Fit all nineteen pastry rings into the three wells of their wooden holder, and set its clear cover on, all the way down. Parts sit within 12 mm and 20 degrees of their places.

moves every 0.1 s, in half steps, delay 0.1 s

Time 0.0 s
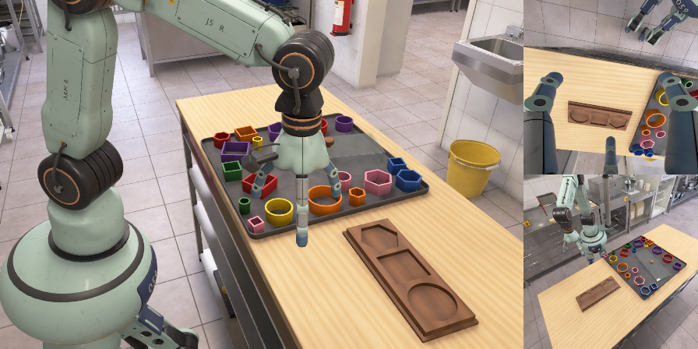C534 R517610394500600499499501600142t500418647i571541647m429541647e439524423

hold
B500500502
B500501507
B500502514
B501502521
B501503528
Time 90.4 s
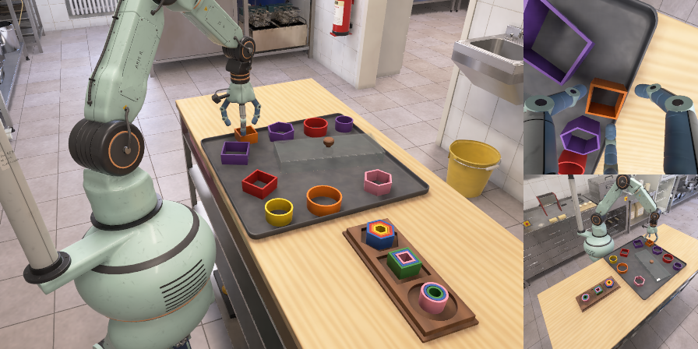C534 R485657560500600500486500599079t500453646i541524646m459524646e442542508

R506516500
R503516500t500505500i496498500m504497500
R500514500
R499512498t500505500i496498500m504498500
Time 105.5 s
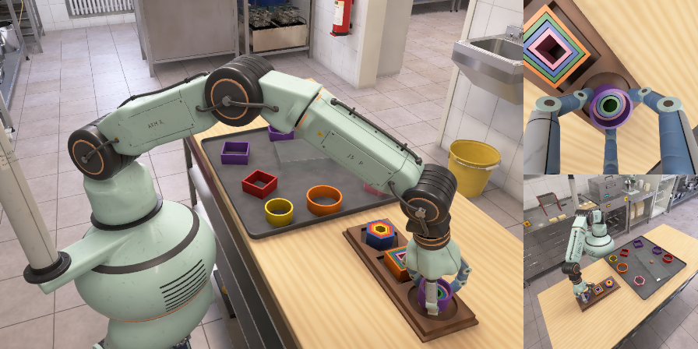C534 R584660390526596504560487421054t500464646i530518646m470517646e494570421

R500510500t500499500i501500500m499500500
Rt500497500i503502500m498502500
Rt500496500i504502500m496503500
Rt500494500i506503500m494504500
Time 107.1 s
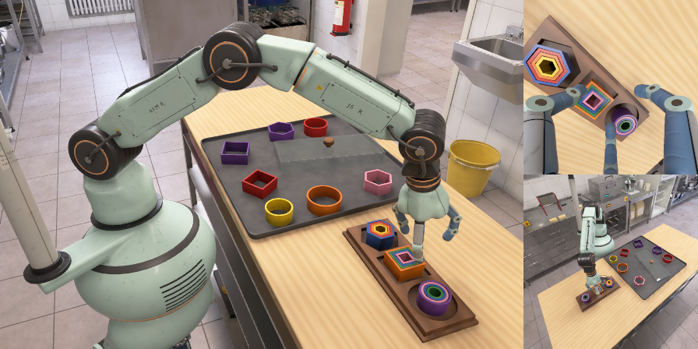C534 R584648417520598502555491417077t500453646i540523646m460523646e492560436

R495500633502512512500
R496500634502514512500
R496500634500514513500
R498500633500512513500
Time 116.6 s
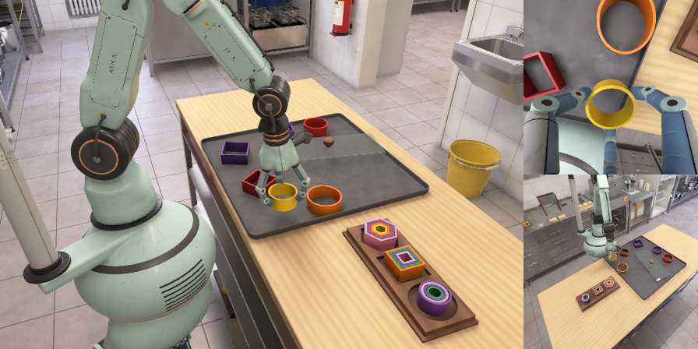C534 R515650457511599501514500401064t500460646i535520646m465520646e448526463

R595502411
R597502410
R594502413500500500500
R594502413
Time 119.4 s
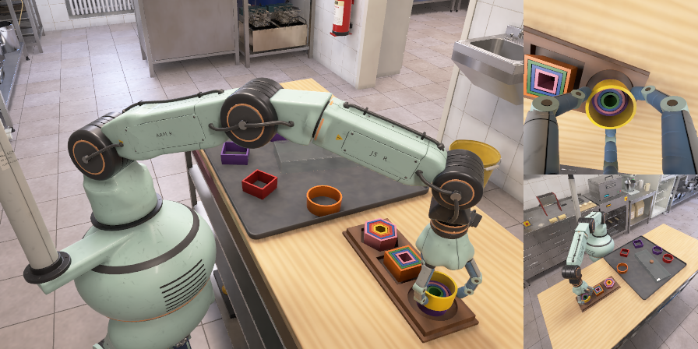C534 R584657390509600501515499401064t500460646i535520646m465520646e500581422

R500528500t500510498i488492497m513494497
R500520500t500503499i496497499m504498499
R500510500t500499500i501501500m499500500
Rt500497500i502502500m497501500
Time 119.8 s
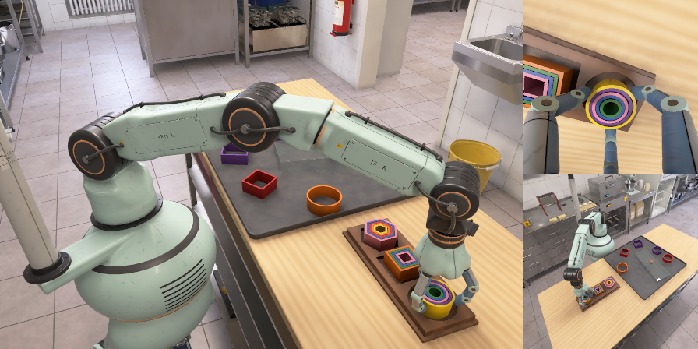C534 R584662390509600501515499401065t500460646i536520646m465520646e500583422

Rt500495500i504503500m496502500
R500502500t500493500i505503500m494503500
Rt500495500m496503500
Rt500498500i502501500
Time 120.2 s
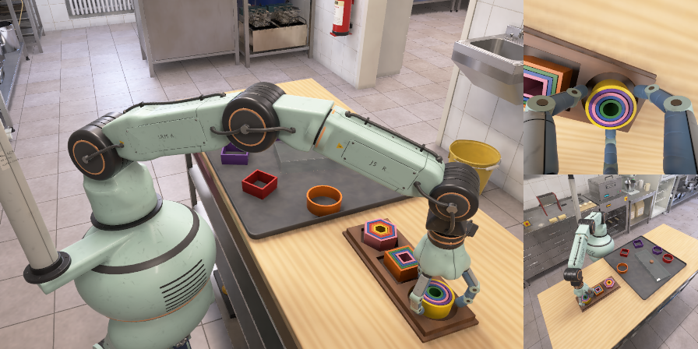C534 R584662390509600501515499401076t500453646i540523646m460523646e500583422

R500496500
R500478500
R498458504t500494500i505503500m495503500
R481450521i506503500m494503500
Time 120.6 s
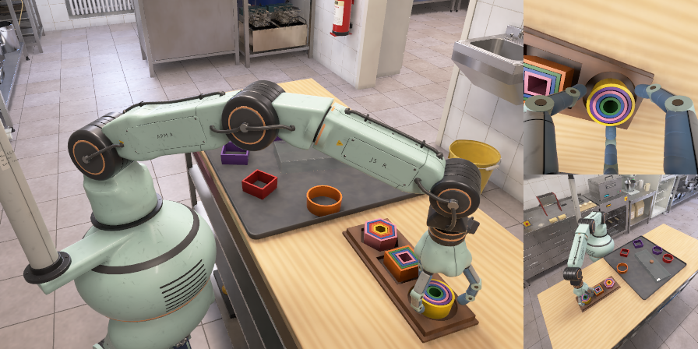C534 R584659390509600500515499401079t500452646i541524646m459524646e500582422

R462454545
R439468573
R421488593500500503500
R417496600
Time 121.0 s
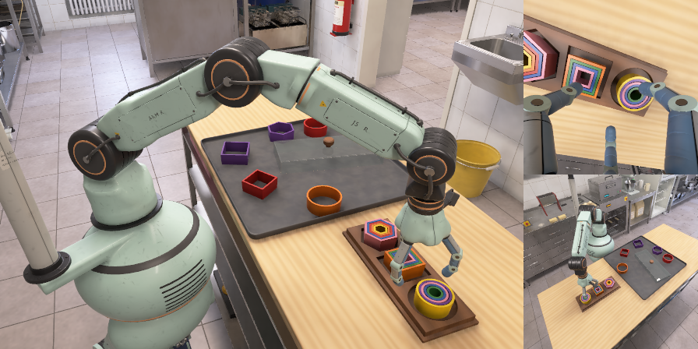C534 R574651402509600500515499401091t500447646i546527646m454527646e493565429

R415498601501500504500
R414500602500500506500
R414500602
R415500601501500504500
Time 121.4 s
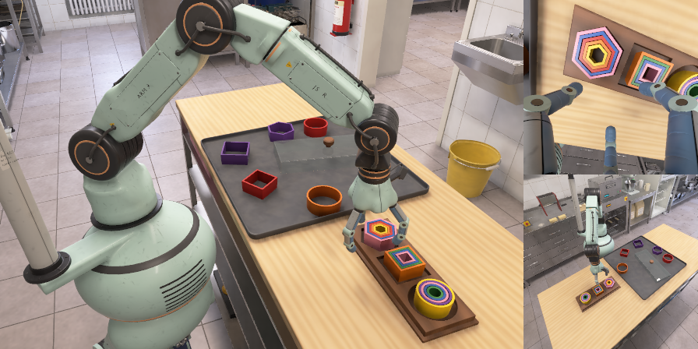C534 R556651424507600499515498401091t500447646i547527646m453527646e481546443

R415500601502500506500
R418500601502500506500
R416498602500500506500
R416498602500500506500
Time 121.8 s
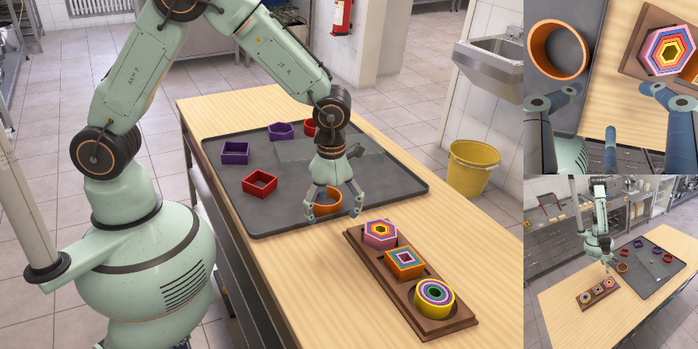C534 R538651446505600500515499401091t500447646i547527646m453527646e469536455

R416500602
R415500601502500506500
R415500601
R416500602501500504500
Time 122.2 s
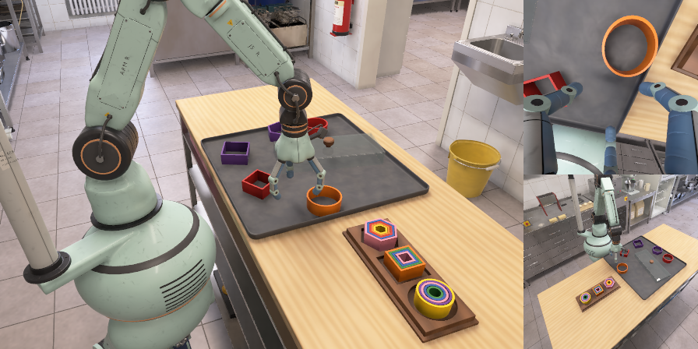C534 R521651466503600499515499401091t500447646i547527646m453527646e456530466

R418500601
R427506591501500504500
R440514575
R467528544
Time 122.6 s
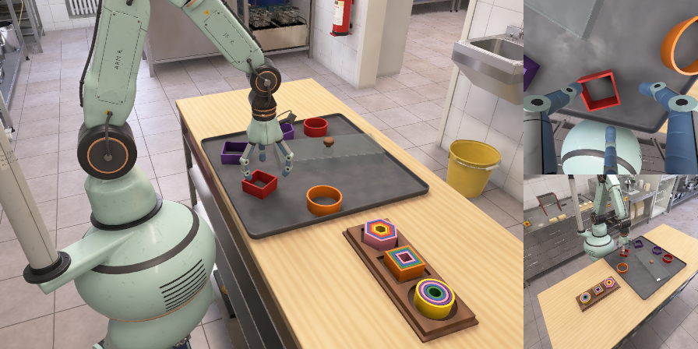C534 R502652489501600499515498401091t500447646i547527646m453527646e444527475

R489536518
R500526503
hold
hold
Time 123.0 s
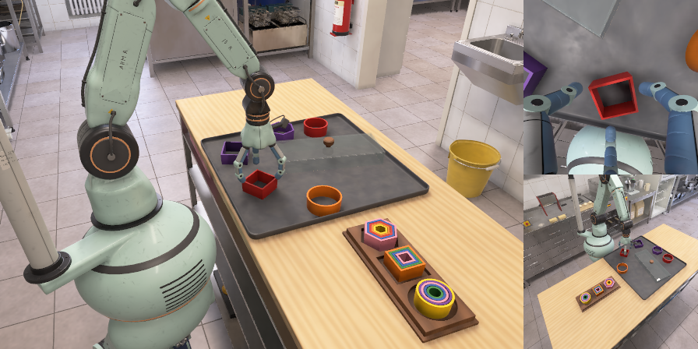C534 R499658493501600499515499401091t500447646i547527646m453527646e446529478

hold
R501506502501498502500
R504512502
R504520502
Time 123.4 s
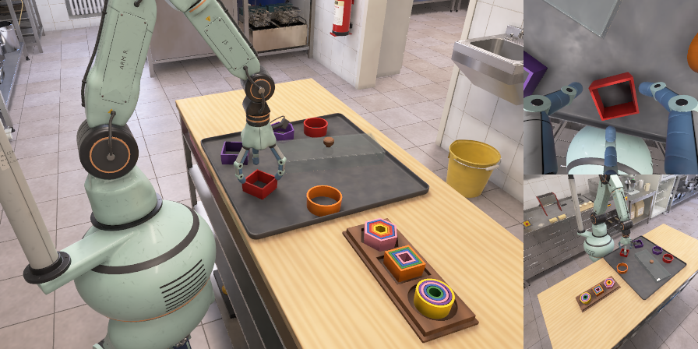C534 R499658493500600500516500401091t500447646i547527646m453527646e446529479

R500524500t500505500i495497500m505497500
R497520500
R500514500t500505500
R500508500t500505500i495498500m505498500
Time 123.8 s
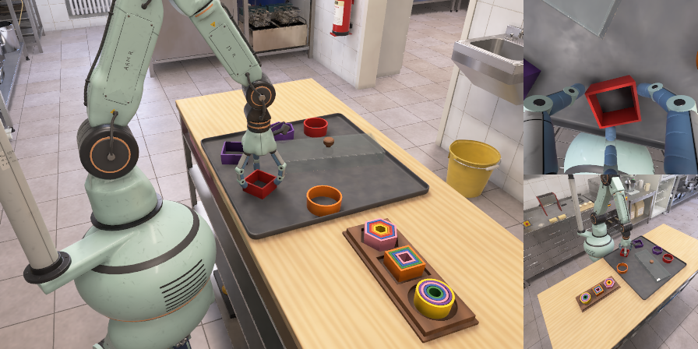C534 R499663493500600500516500401083t500451646i543525646m457525646e450531480

Rt500503500i496498500m504498500
Rt500506499i492496499m508495499
Rt500509499i488493499m512493499
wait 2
R500482500
R502460499
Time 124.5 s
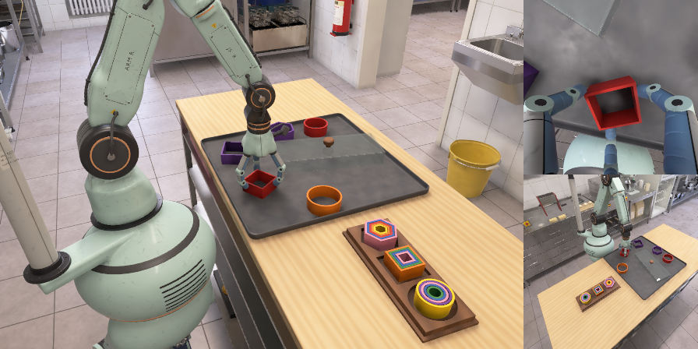C534 R499663493500600500516500401079t500452646i541524647m459524646e451531480

R505434496500502500500
R514420488500504500500
R540438461500508500500
R571468432500514500500
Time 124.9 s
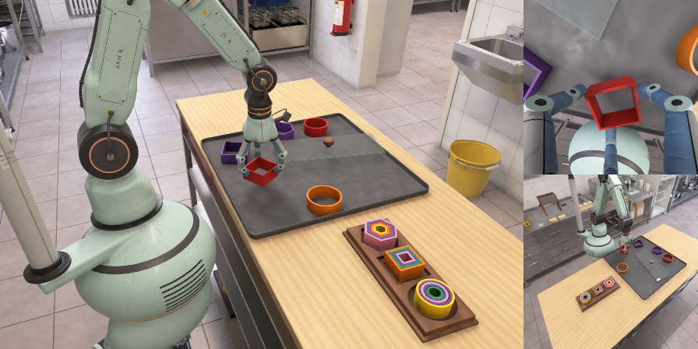C534 R501650492500600500515500401079t500452646i541524647m459524647e442527476

R589488416498516501500
R591498412498518501500
R588502412499522498500i490493498m510493498
R587502411499522498500
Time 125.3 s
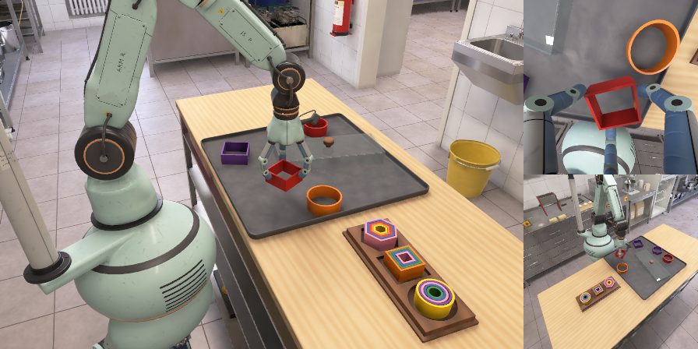C534 R518646475499600501503501400079t500452646i541524647m459524647e452528469

R590502411499522498500
R591504412499524498500
R590504411499524498500
R590502411499524498500
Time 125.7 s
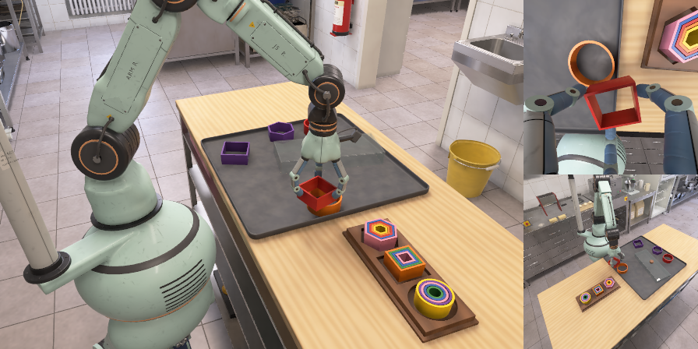C534 R537646455500600501486501401079t500452646i541523647m459523646e466534461

R590502411499524498500
R591504412499522498500
R591504412499520498500
R587504413499518498500
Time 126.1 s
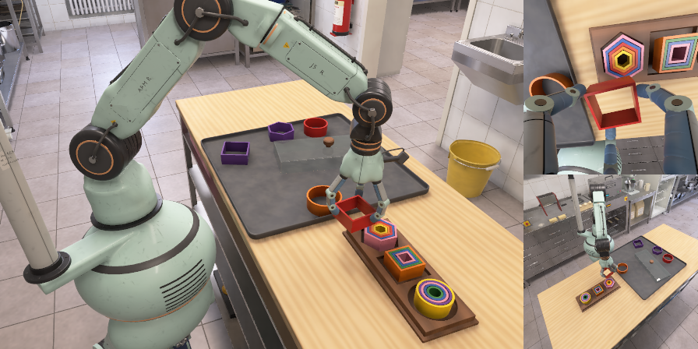C534 R556646436500600501469501405079t500452646i541523646m459523646e481545450

R577508424499514498500
R565512437499510498500
R548516454499506498500
R532520470497504497500
